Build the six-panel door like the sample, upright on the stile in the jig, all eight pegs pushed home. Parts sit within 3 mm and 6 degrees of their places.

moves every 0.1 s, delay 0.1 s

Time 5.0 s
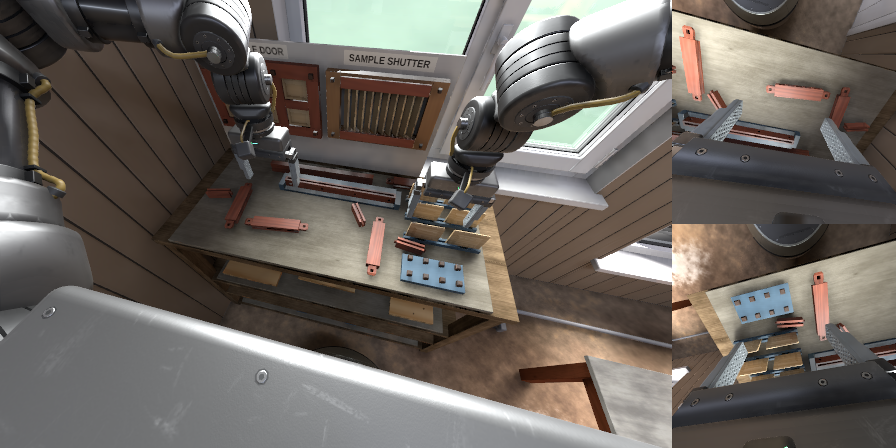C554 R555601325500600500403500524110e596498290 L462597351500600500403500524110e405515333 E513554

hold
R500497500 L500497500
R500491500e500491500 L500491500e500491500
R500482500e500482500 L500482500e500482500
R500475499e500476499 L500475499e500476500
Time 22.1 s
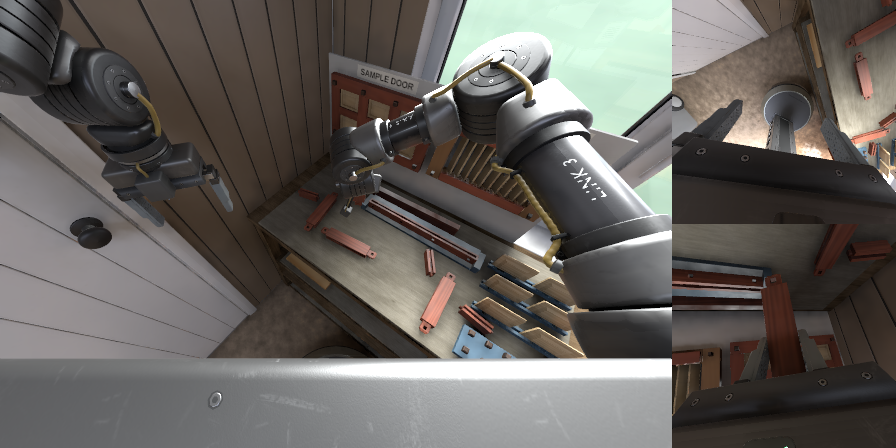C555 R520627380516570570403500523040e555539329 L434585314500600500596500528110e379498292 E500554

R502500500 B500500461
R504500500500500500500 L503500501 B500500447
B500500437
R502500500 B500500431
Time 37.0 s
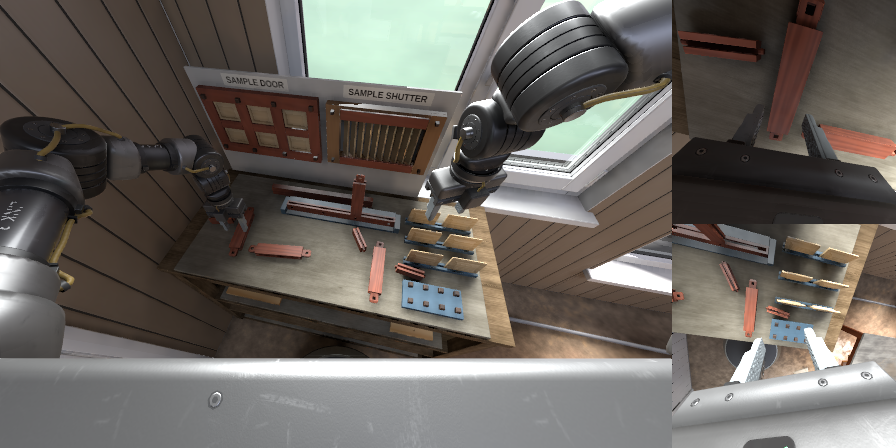C555 R558597323509599512598489515056e605502304 L413665361499600491600500491054e392559322 E500554

R506486485496518505500
R507486485496518505500
R507486486496517505500
R507487488497515504500
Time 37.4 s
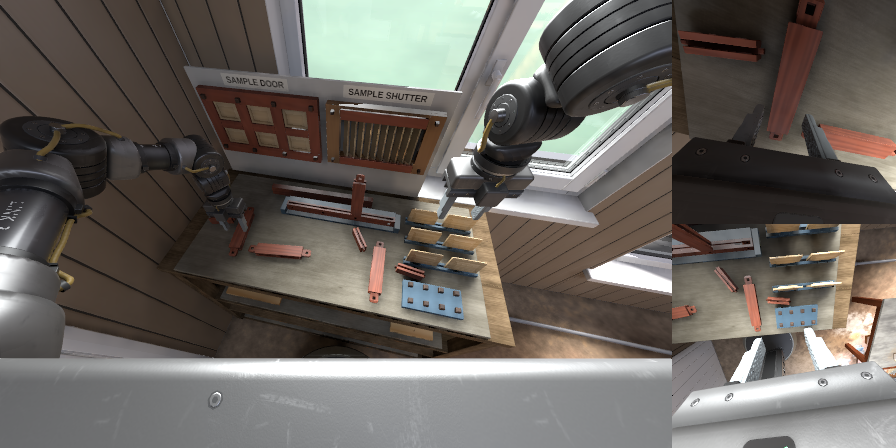C555 R561591317504600505599496489056e613500297 L413664361499600491600500491054e392559322 E500554

R507487489497512503500
R507489491498508501500
R505493494499504501500
R502498498499501500500
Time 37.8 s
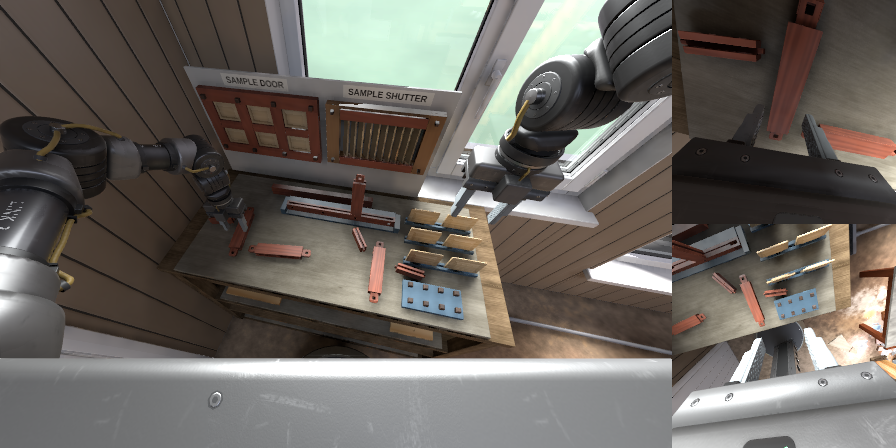C555 R564586313500600501596500471056e619499290 L413664361499600491600500491054e392559322 E500554

R500500500
hold
hold
hold
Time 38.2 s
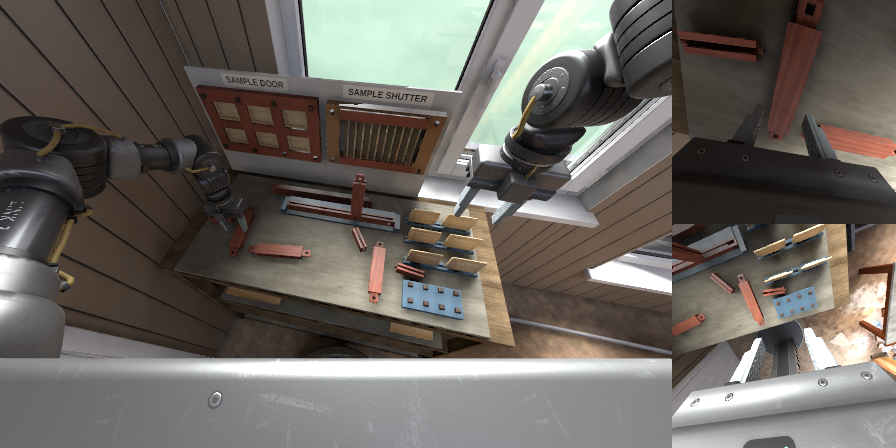C555 R564585312500600500596500470056e620499289 L413664361499600491600500491054e392559322 E500554

L500508499
L501516499
L500520500
L500518501
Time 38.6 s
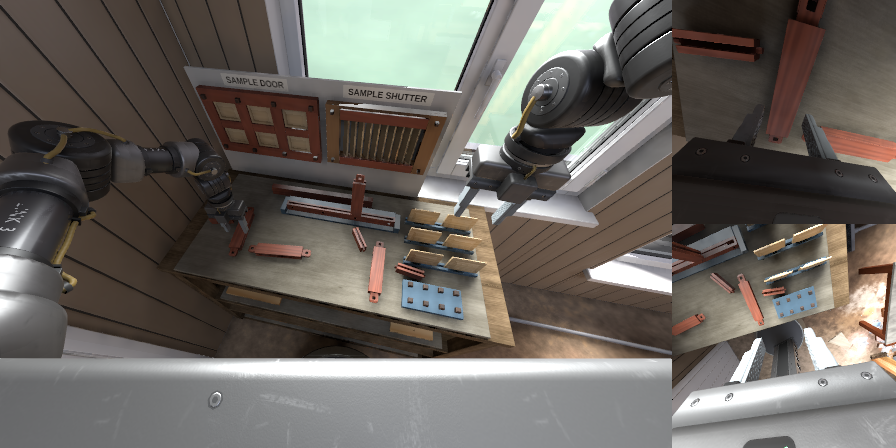C555 R564585312500600500596500470056e620499290 L413668361499600491600500491054e393562322 E500554

L500517500
L500514499
L500509499
hold
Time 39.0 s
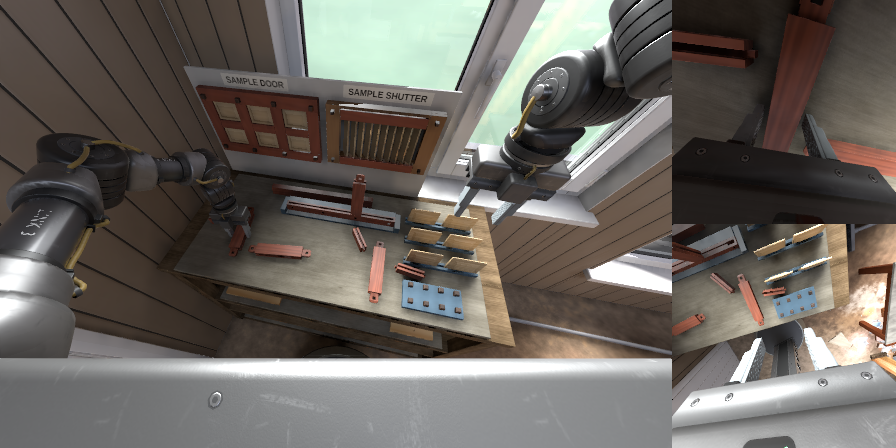C555 R564585312500600500596500470056e620499289 L413675361499600491600500491054e395567322 E500554

hold
L499500500500501500460
L499500500500501500460
L500499500500500500460
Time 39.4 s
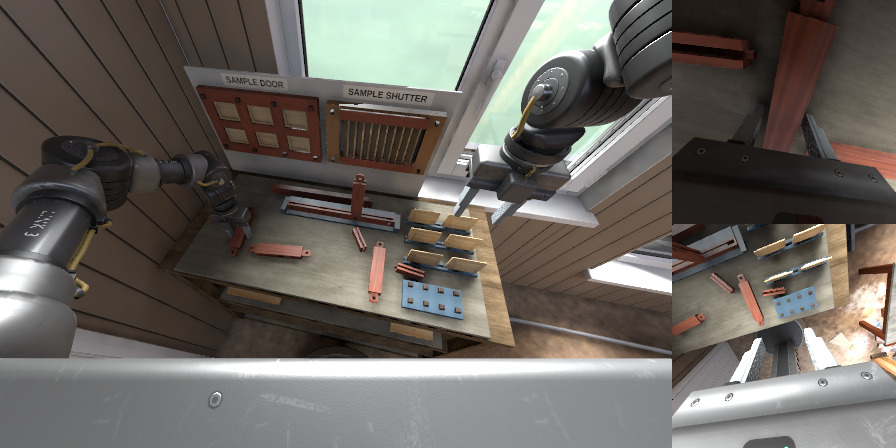C555 R564585312500600500596500470056e620499290 L413676361499600491599500490054e395568323 E500554

hold
L500500500500500500460
hold
hold
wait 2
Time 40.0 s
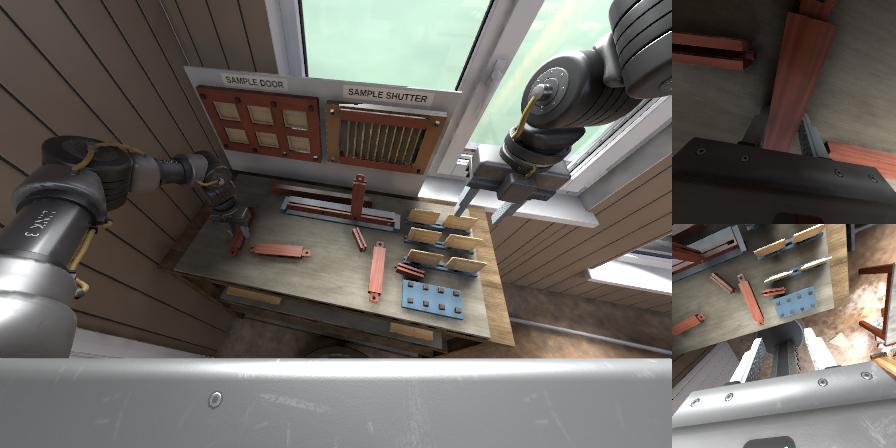C555 R564585312500600500596500470056e620499290 L413676361499600491600500490040e395568323 E500554

hold
L500487500
L502474501501500500500
L512468505507500499500
L524470508513501497500
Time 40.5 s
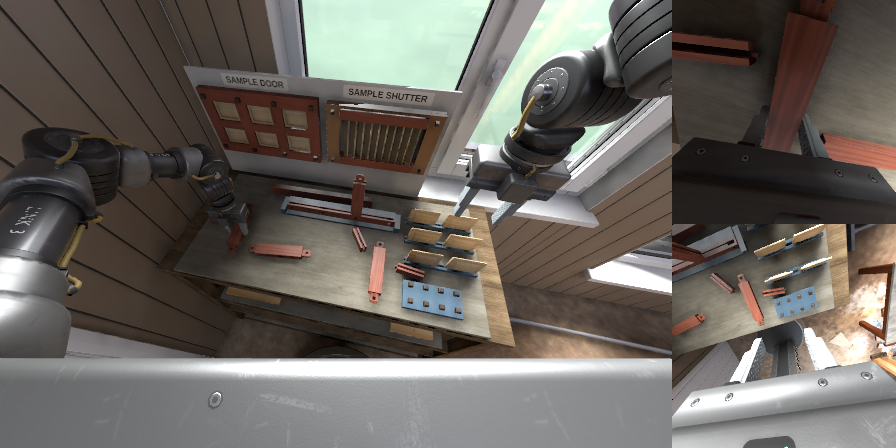C555 R564586312500600500596500470056e620499289 L415668362500600495600500490040e392561321 E500554

L530475511517501496500
L531481513518502496500
L531485513519502496500e489493494
Re500497498 L531486513520502496500
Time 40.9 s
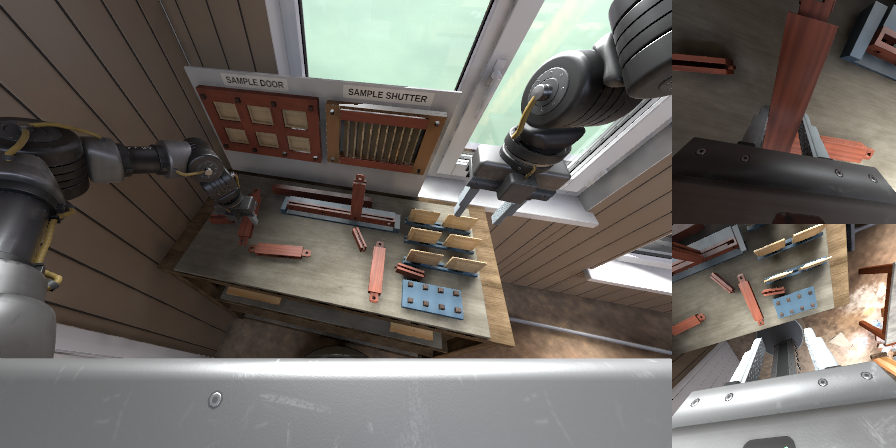C555 R564585312500600500596500470056e620499290 L426660366504598517599498488040e387558319 E500554

L531486512520501496500
L532486512520501496500
L531488512520501496500
L532487513520502496500
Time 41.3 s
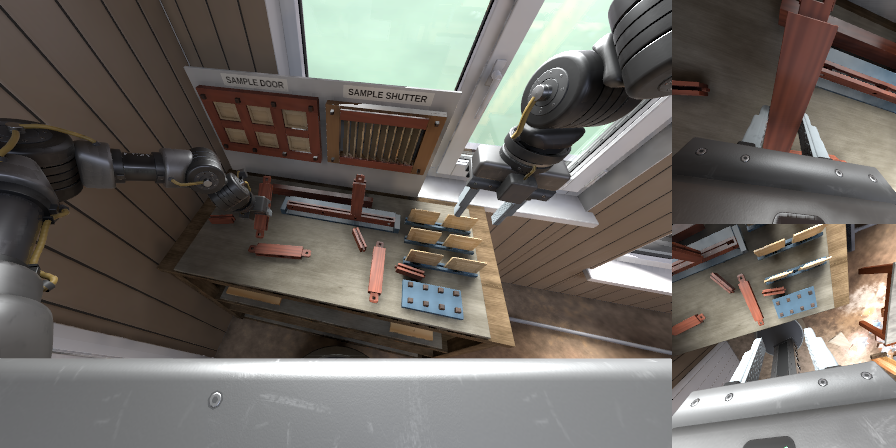C555 R564586312500600500596500470056e620498289 L439654371510589544599496485040e385557318 E500554

L532488513520502496500
L533488512520502496500
L533488511520501497500
L533488512521501497500e513517505
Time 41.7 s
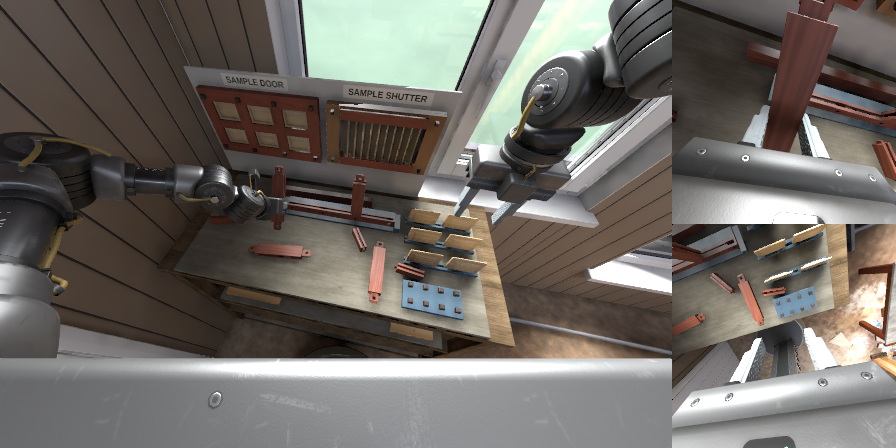C555 R564585312500600500596500470056e620498289 L455648377516570569598495481040e387565319 E500554

L533489511521501497500e517516507
L532489511521501497500e521520507
L532489511520501497500e526526507
L532490511520501497500e536529509
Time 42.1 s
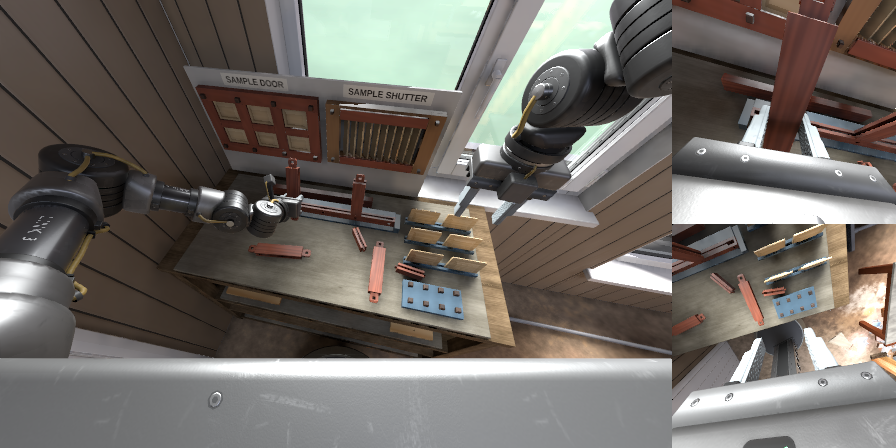C555 R564585312500600500596500470056e619498289 L467644381519550585598497480040e393570321 E500554

L532491511521501498500e544533508
L533492511521501498500e550537505
L531494510520501498500e548538500
L529497508517501498500e542539494
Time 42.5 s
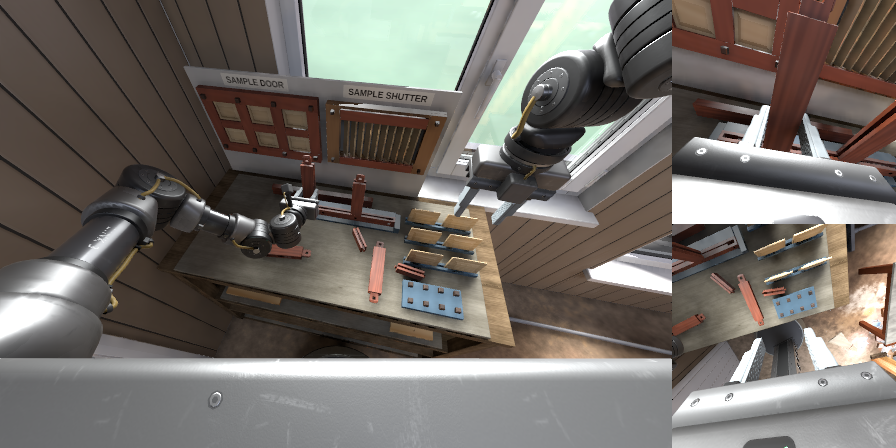C555 R564586312500600500596500470056e619498289 L480641385522524595598499478040e409583323 E500554

L524503506512500498500e531536490
L518507504507500499500e520529489
L510506502e511518493
hold
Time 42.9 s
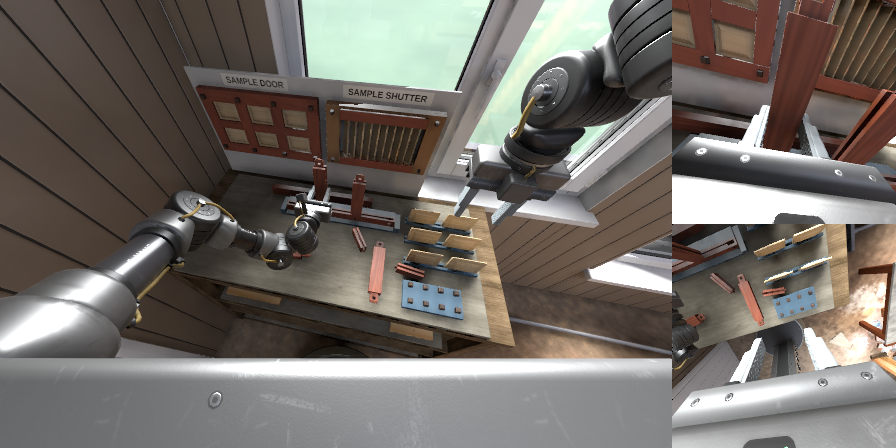C555 R564586312500600500596500470056e619498289 L489643387522509597598500478040e422597320 E500554

L501500500
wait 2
L499501500
L499502501e497506496
L499506500e497511493
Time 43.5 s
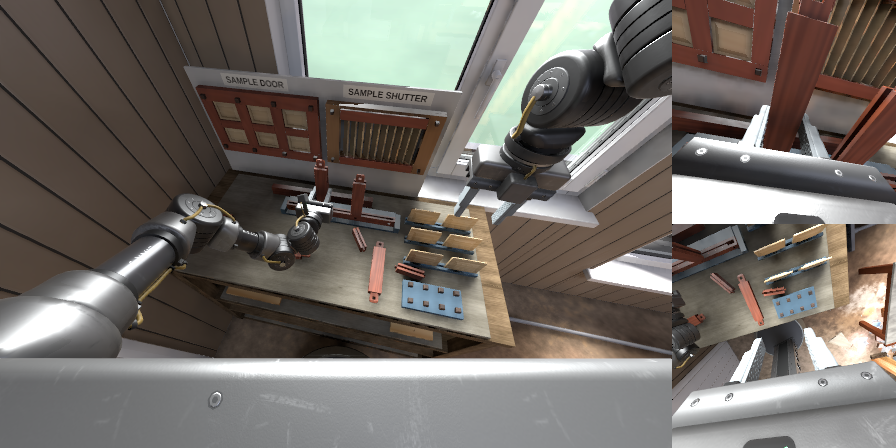C555 R564585312500600500596500470056e619498289 L489643388522509597597500478040e422599319 E500554

L500509500e499513492
L500512500e500516490
L500515500e500518488
L500518499
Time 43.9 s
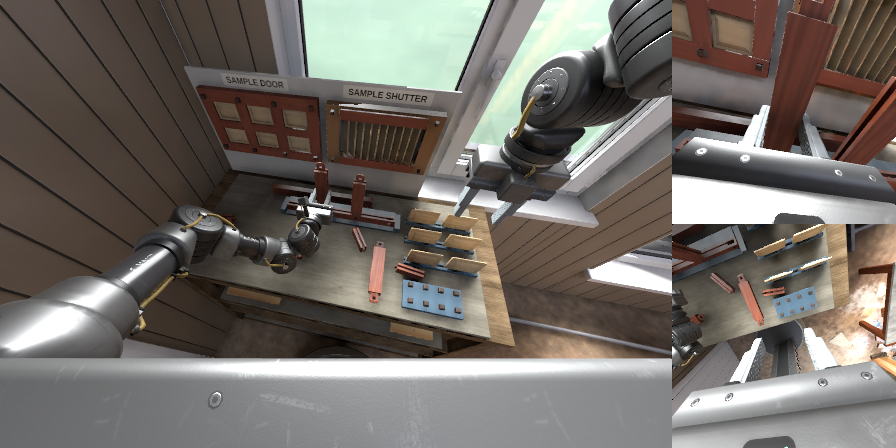C555 R564586312500600500596500470056e620498289 L489646388522508597597500478040e422604316 E500554

L500524499
L500525499
hold
hold
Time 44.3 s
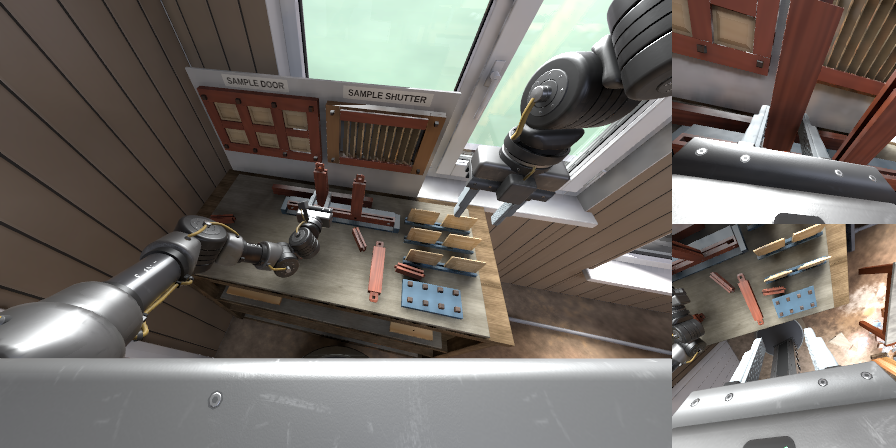C555 R564586313500600501596500470056e620498290 L489649389523506597597498477040e423609314 E500554

L500513498497500503500
hold
hold
L500507498
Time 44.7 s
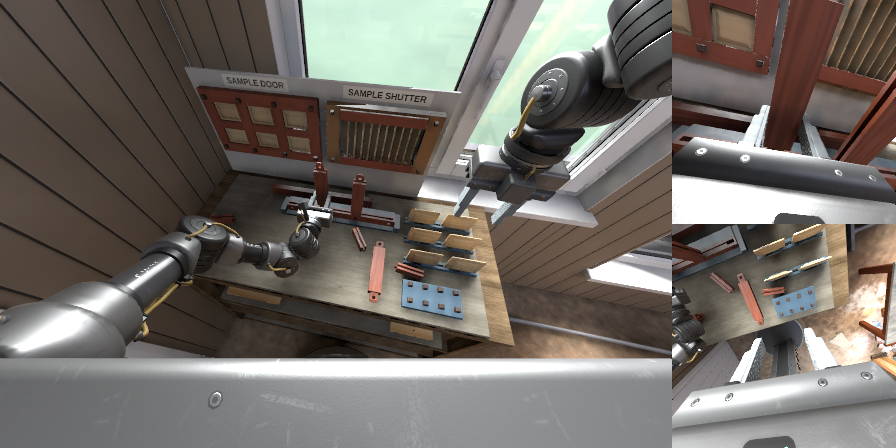C555 R564586313500600500596500470056e620498290 L489649389523505597597499477040e423609314 E500554

L500501498
L500496499
L500493499
L500492499
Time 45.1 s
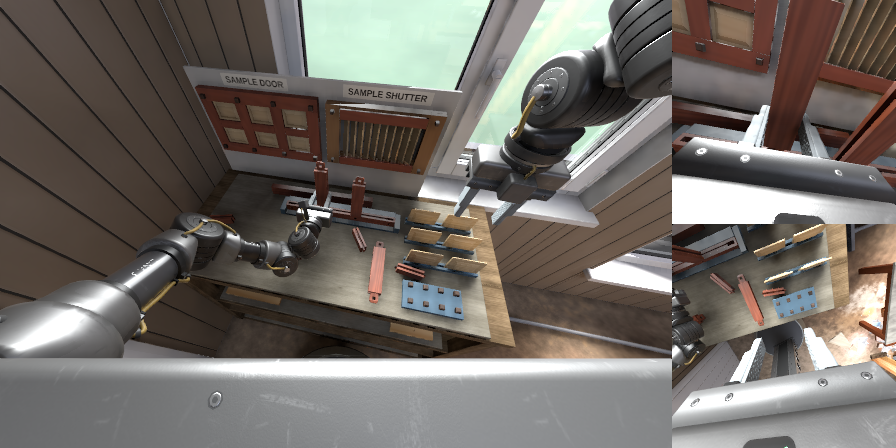C555 R564586312500600500596500470056e619498289 L489649387522509597597500477040e422607313 E500554

hold
hold
hold
hold
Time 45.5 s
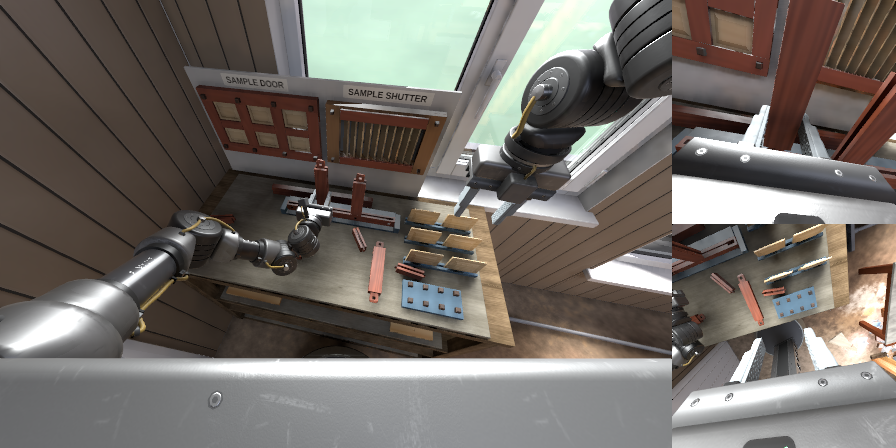C555 R564585312500600500596500470056e619498289 L489647388523509597597500477040e421606314 E500554

hold
hold
hold
hold
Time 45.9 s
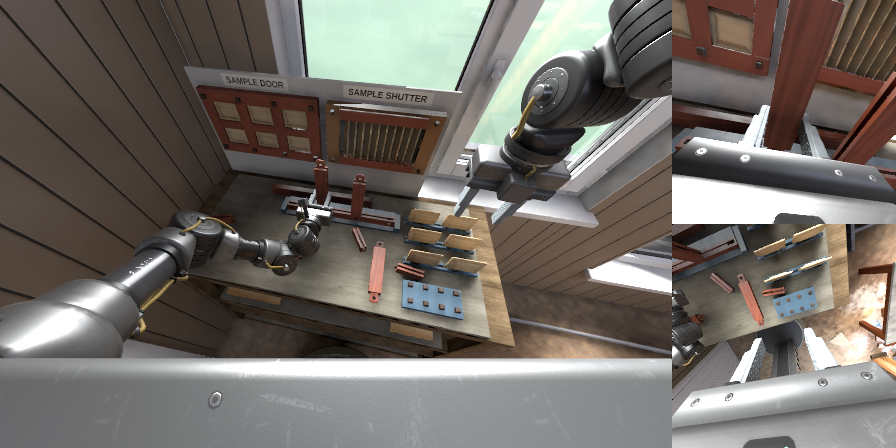C555 R564585312500600500596500470056e620498289 L489647388523509597597500477040e421606314 E500554

L500500501502500500500
L500500501503500500500
L500500500503500500500e503508495
hold
L500504500
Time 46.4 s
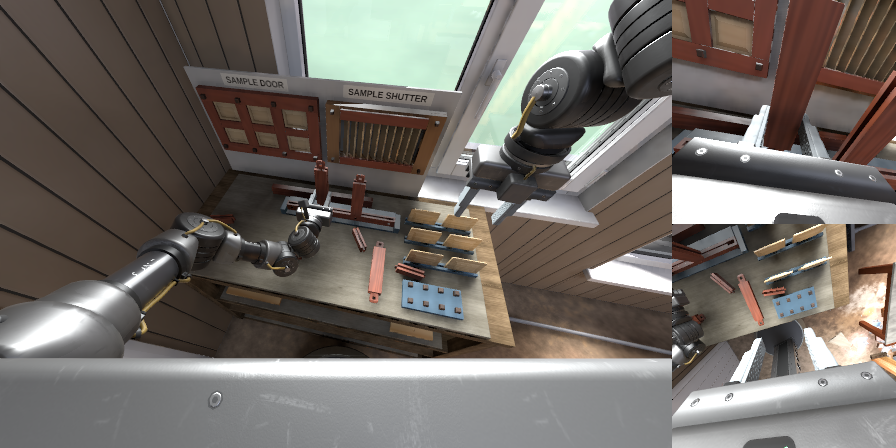C555 R564586312500600500596500470056e619498289 L489647388523506597597501477040e422608313 E500554

L500509500
L500514500e504512492
L500514500
L500514499
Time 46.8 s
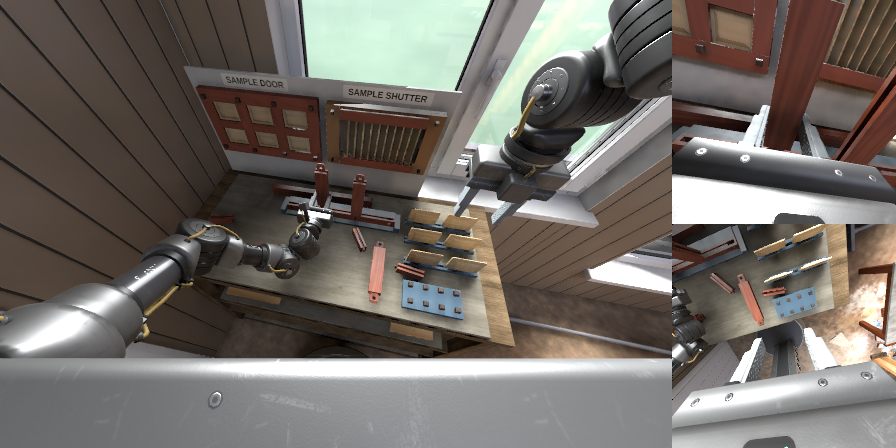C555 R564586312500600500596500470056e619498289 L489651388522506597597501477040e423612310 E500554

L500513499
L500509500
hold
hold
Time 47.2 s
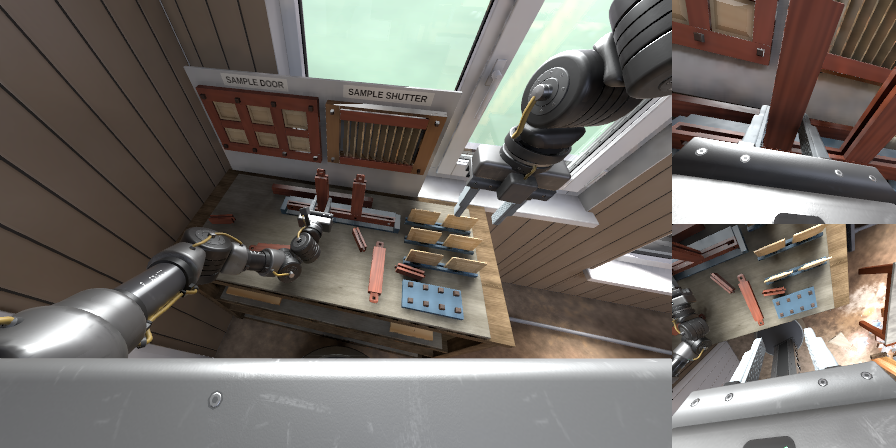C555 R564585312500600500596500470056e620498289 L489655388523505597597501477040e425614309 E500554

hold
L500503500499500500517
hold
hold
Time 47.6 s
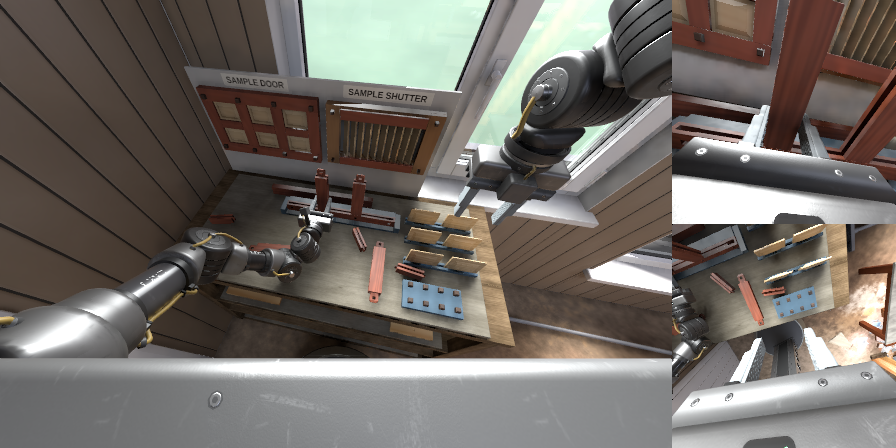C555 R564585312500600500596500470056e620498289 L489655388523505597597501477040e425614309 E500554

hold
R499500500 L499499498
R493505501499500501500 L497498487
R487513504497500501500 L494498476499500500500
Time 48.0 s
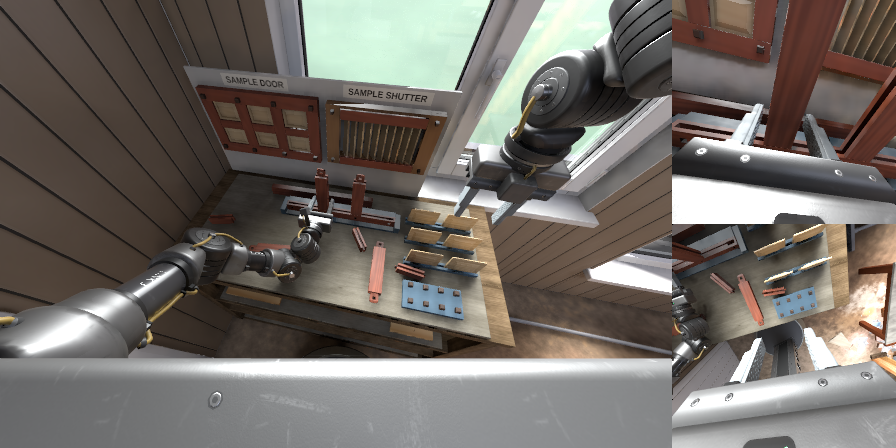C555 R564586312500600500596500470056e619498290 L489656387523506597597500477057e424614308 E500554

R481528506492499501500 L491496469495500500500e477502494
R477540506488499502500 L489492469490501500500e466499493
R476548506486499503500 L486486472485502500500e457491496
R478549505486499504500 L485480476483502500500
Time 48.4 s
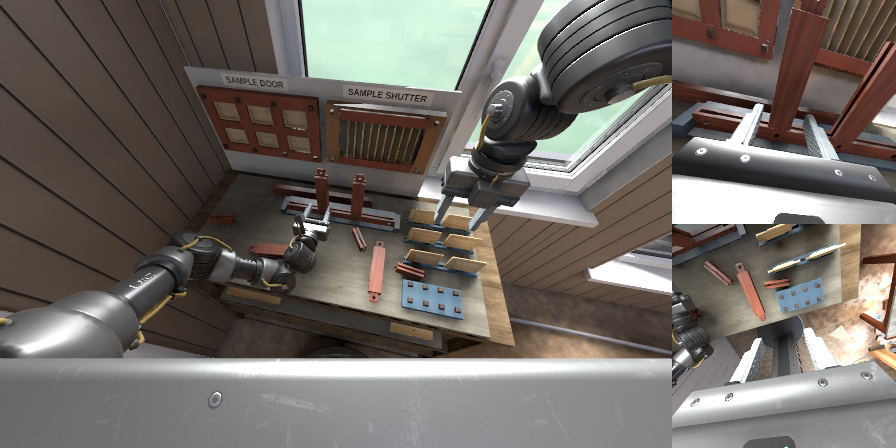C555 R557596314498599490596499471056e613504301 L486654376523513596597499477057e415615307 E500554

R479549504486498504500 L485474479481502500500
R480548504486498504500 L485470481481502500500
R484538503489499503500e482531522 L488473485485502499500
R489526502493500503500 L491480489490501499500
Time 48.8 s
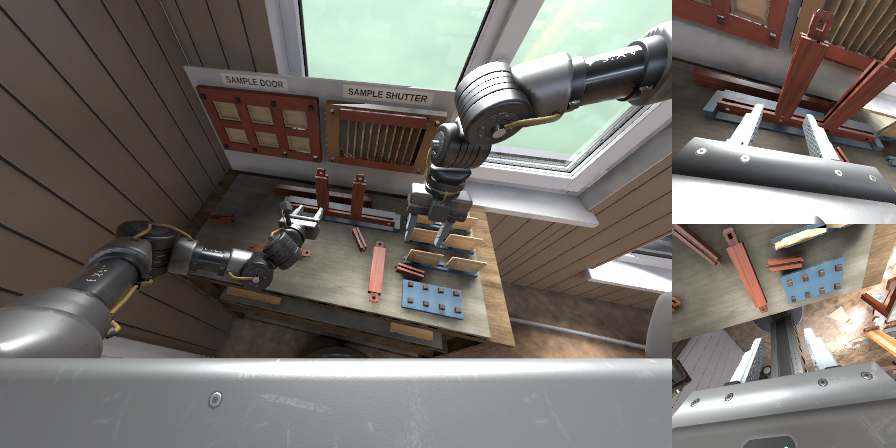C555 R548616317494595469597498474056e604521316 L479644367525538589597493475057e397603309 E500554

R492518501495500502500 L494484491492501499500
R493517501495500502500 L496484491493501499500
R494518501495499501500 L495485492493501499500e481485496
R493519502495499501500 L495487491493501498500e486485498
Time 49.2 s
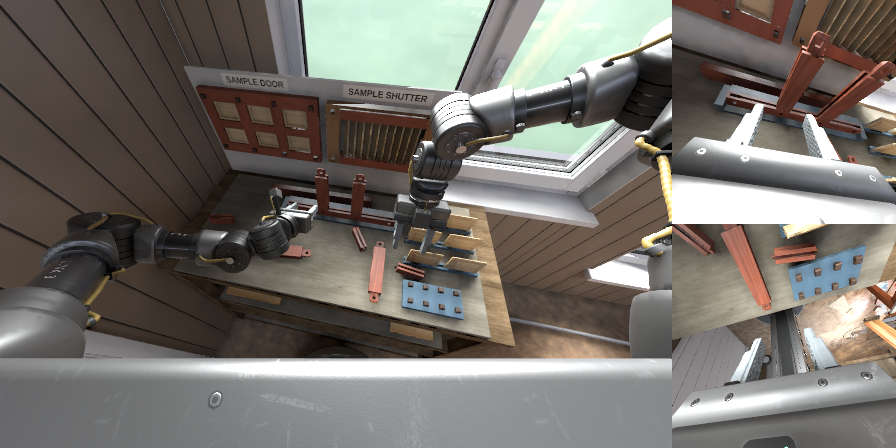C555 R544626318490591460597499474056e599530321 L476636363527548583596488475057e387596308 E500554

R493518502495500501500 L494488492493501499500e492486502
R493516501495500502500 L495490491493501499500e500487506
R494516501496499502500 L495490492493500499500e505482513
R494516502496500502500 L495490492493500499500e509476517
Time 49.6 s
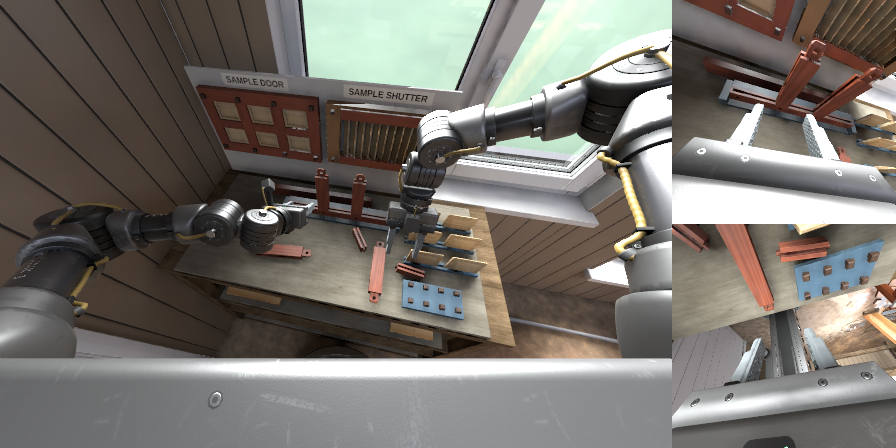C555 R541634318489587453597499476056e595537324 L474631359529555578596484475057e383590308 E500554

R494517501495500501500 L494490493493500499500e509474517
R491525502493499502500 L492487488489501499500e509464519
R486538503489499503500 L488481481484501499500e505442521
R484544503488499503500 L482477477480499499500e500427515
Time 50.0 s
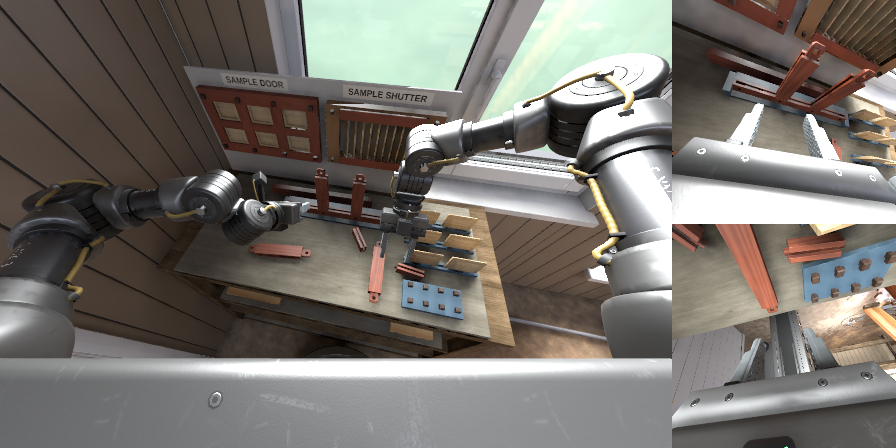C555 R538642319488583446597499476056e589545327 L472626355531563571595479476057e386579314 E500554

R486543503489499503500e464548505 L478477475479497500500e494425506
R490534502493499503500e473539501 L476477474479496502500e493429497
R494526500496500501500 L475476474479495503500e490433491
R497517500 L473475473480494504500e490441486
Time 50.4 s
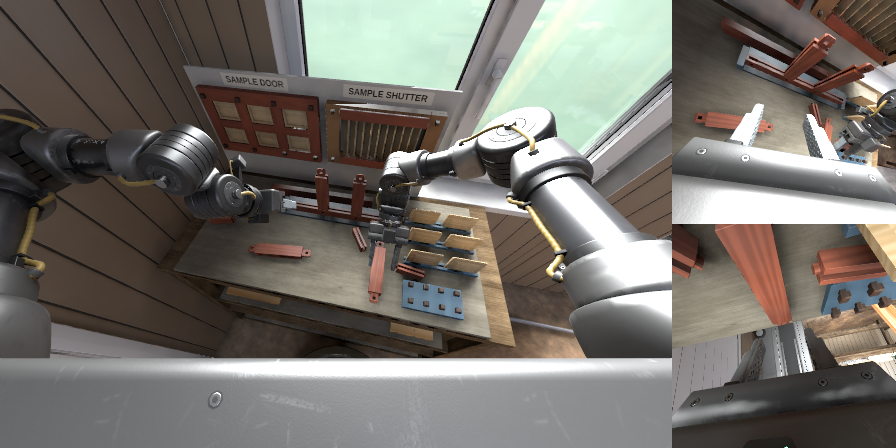C555 R532660320485572433598500478056e573565329 L462615344529581550596474488057e382544316 E500554

L472473473481493505500e491444482
L471470473482492506500e493445479
L470467472483490506500e494444474
L472467470483490507500e496450474
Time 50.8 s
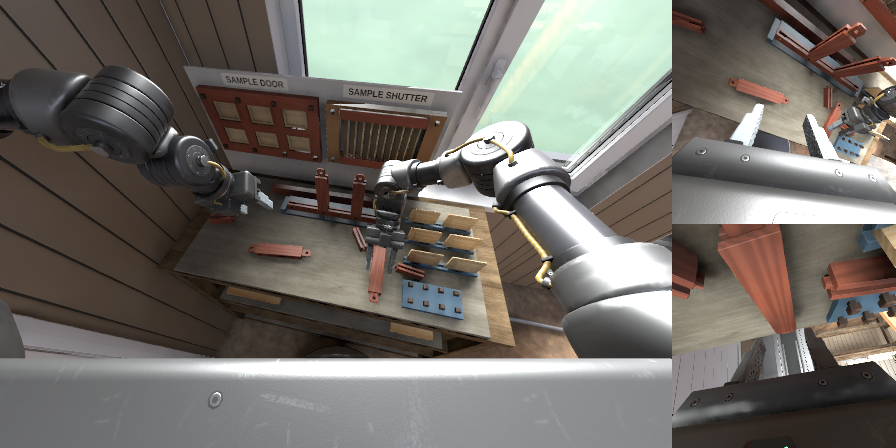C555 R532663320485572432598500478056e572567329 L450603333518593531598479505057e378521307 E500554

L474467468483490507500e499453473
L478470469484491507500e500462476
L481475471485492506500e502470479
L485482475487494505500e503475482
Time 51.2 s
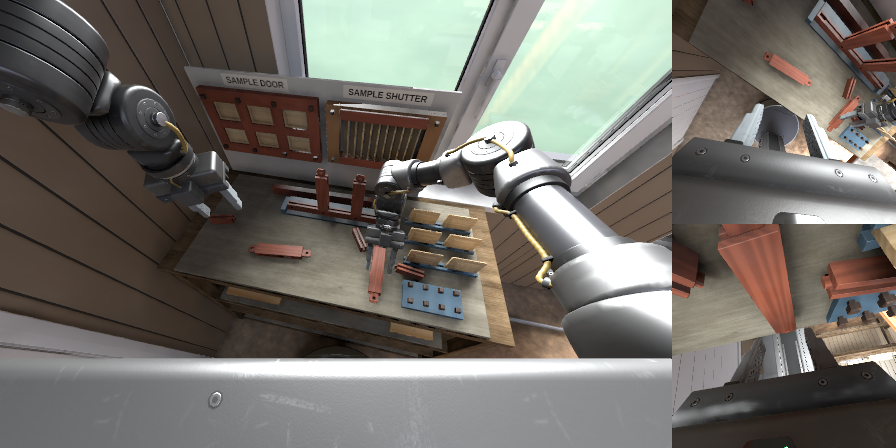C555 R532663320485572432598500478056e572567329 L440592323507599514597490521057e377508299 E500554

L489485480490496504500e503480486
L493490487494498503500e502488491
hold
L499500499
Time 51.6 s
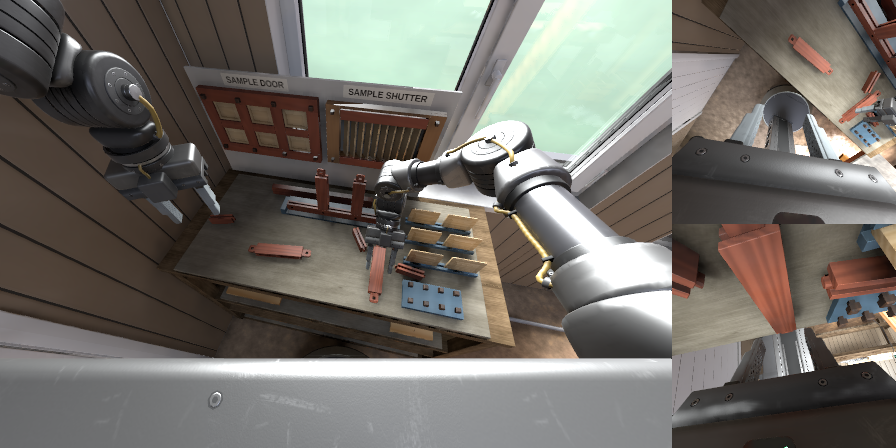C555 R532663320485572432598500478056e572567329 L435585314500600501596500528057e378500293 E500554

L500500500
hold
hold
R501508500500500501500
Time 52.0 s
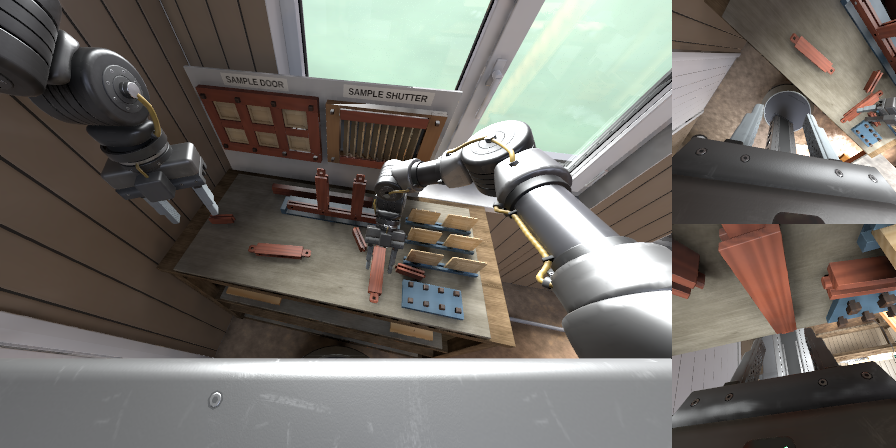C555 R532663320485572432598500478056e572567329 L435585314500600500596500528057e378500293 E500554

R501516501e495518498
R501520501
R500519500
R500517500
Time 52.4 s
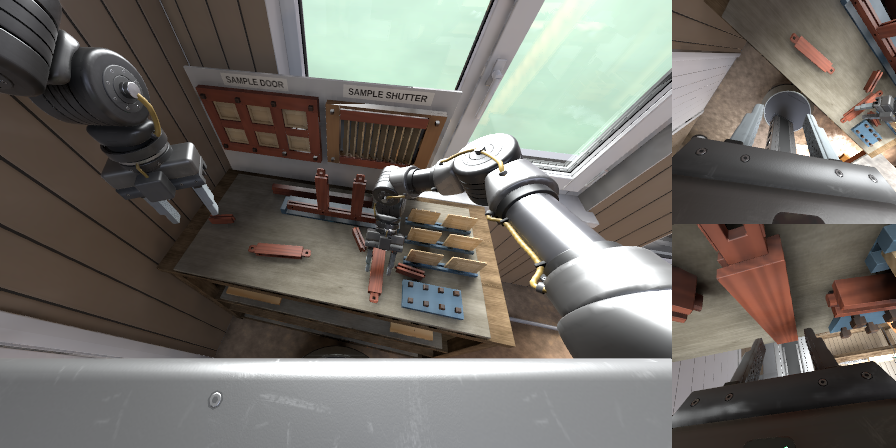C555 R532670320484572432598501478056e569573328 L435585314500600500596500528057e378500293 E500554

R500515499
R500508500
hold
R500500501
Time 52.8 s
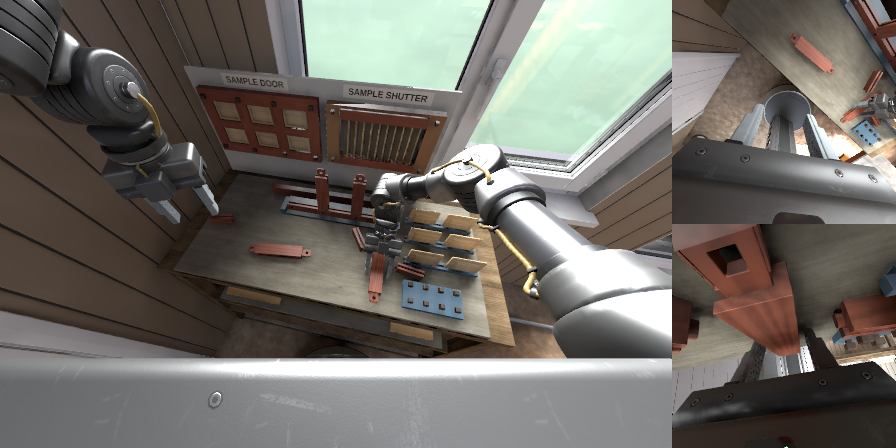C555 R532674320484572432598501478056e567577327 L435585314500600500596500528057e378500293 E500554

R500500500500500500460
R500500500500500500460
R500500500500500500460
R500500500500500500460
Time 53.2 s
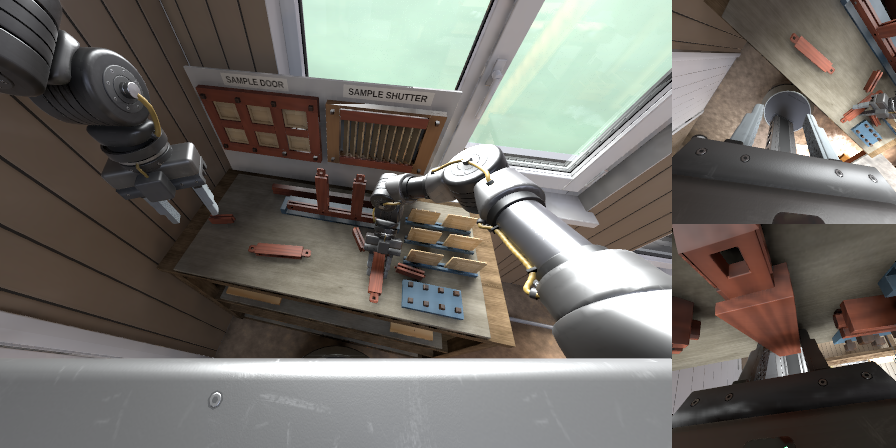C555 R532674320484572432598501478040e567577327 L435585314500600500596500528057e378500293 E500554

R500500500500500500490
R500500500500500500490
R500500500500500500490
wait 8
R500501500
hold
hold
R500488500
R501476501501500499500
R502471507507500498500
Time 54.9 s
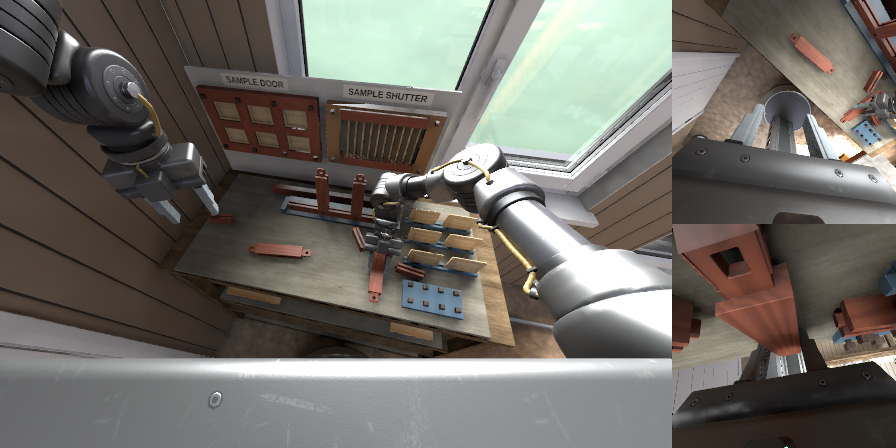C555 R532671321484572433598500478040e570573328 L435585314500600500596500528057e378500293 E500554

R504474512513500497500
R506478516517500497500
R506484518518500497500
R506487520519500496500
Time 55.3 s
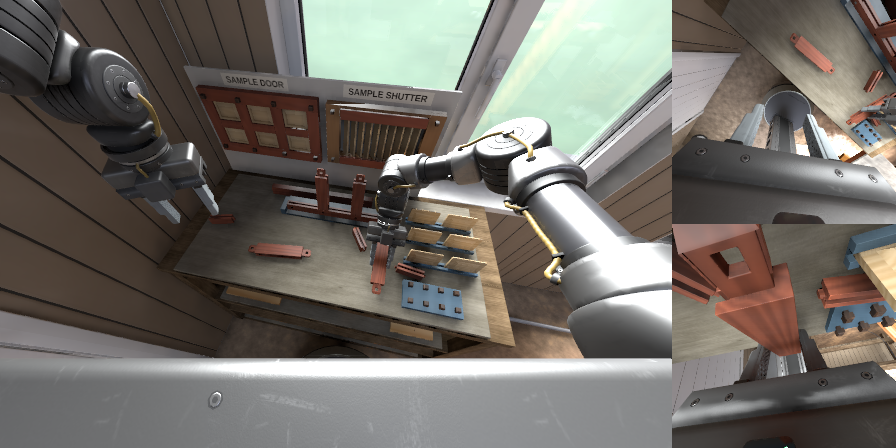C555 R534661326488584448598500478040e580561329 L435585314500600500596500528057e378500293 E500554

R506487520519500496500
R506487521519500496500
R507487521519500496500
R507488522520500496500
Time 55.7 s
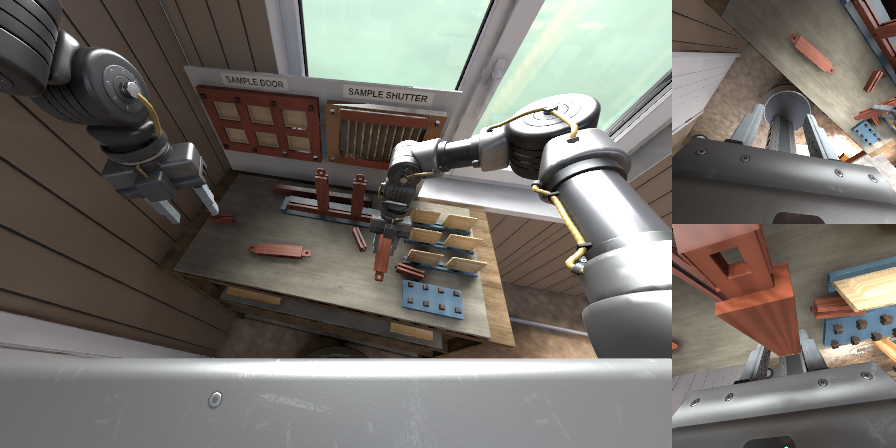C555 R537656335494596473598500478040e586553328 L435585314500600500596500528057e378500293 E500554

R507488522519500496500
R507488523519500496500
R508488523519500495500
R508489522519500495500e499485499
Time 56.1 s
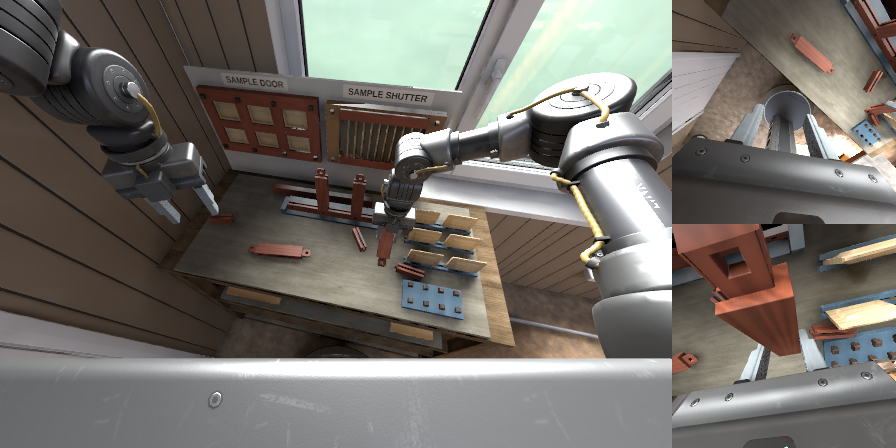C555 R540651344500600500598501478040e588546327 L435585314500600500596500528057e378500293 E500554

R507488522520500496500
R507488523520500496500
R508488523519500496500
R508490524519500496500
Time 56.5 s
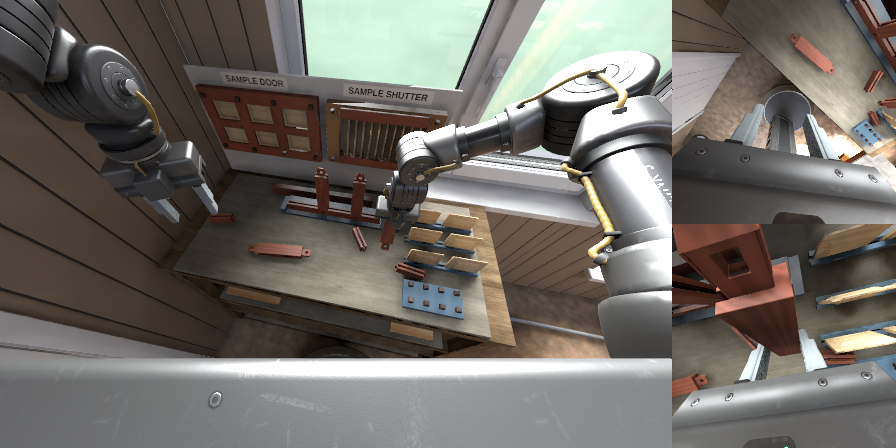C555 R543646352505597525598500478040e587542327 L435584314500600500596500528057e378500293 E500554

R508490524519500496500e496504502
R508490524519500496500e499510502
R508491523519500496500
R508494522518500496500
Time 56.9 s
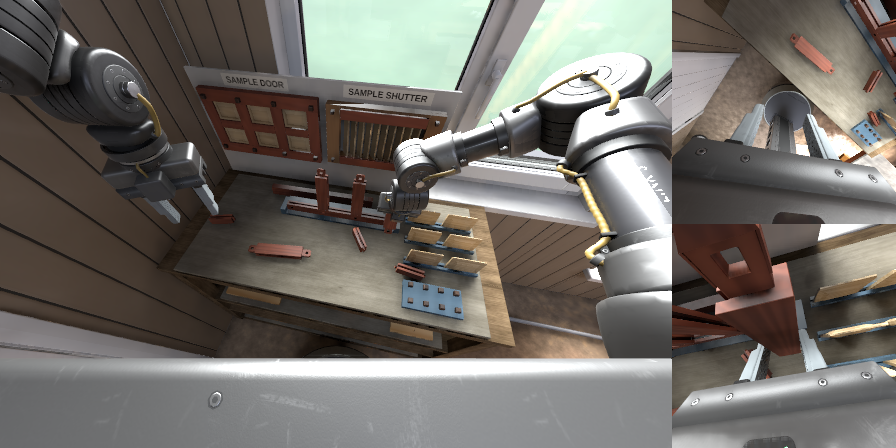C555 R546643362511586550598500478040e586544327 L435585314500600500596500528057e378500293 E500554

R506496520516500496500
R505502516512500497500e499518501
R504507513508500498500e504521500
R504507508e506515500
